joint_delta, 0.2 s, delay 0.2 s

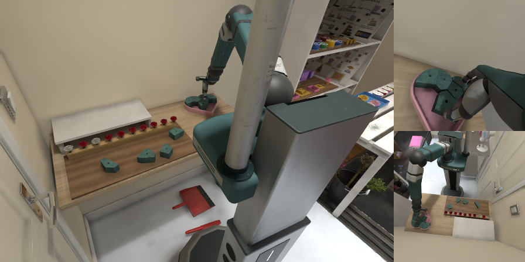R joints 14 63 84 -4 9, 705 -140 103, 3 9 -100, 93 -37 -1, 48, tips 15 3 124, 15 90 125, 6 43 74. Torso joints 833. Base. Camera -331 417 734, 70 -36 -61, -41 -91 6

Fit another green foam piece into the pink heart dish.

R452426664404562501t500500500i500500500m500500500
